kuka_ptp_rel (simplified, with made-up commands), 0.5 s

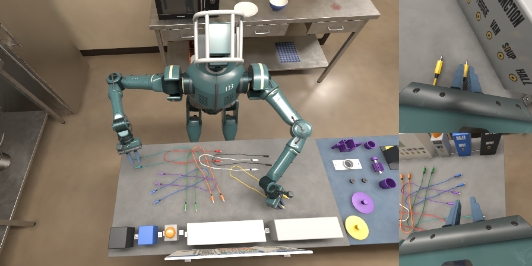R joints 119 105 -115 124 -96 57 3, 412 -412 176, 61 19 -77, 29 -96 0, 23. L joints 81 36 -107 74 -132 74 109, 612 339 16, 37 51 -77, 82 -57 2, 11. Torso joints 366. Base. Camera 748 -69 1159, -45 -2 -89, 1 100 -2

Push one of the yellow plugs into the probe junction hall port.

R: PTP_REL {A1 0.27, A2 -0.05, A3 0.50, A4 -0.03, A5 0.41, A6 0.65, A7 -0.02}
L: PTP_REL {A1 10.29, A2 4.21, A3 -1.93, A4 14.42, A5 -1.26, A6 7.31, A7 -0.75}
L: GRIP(0.0)
SET_torso({t1 -3.8})
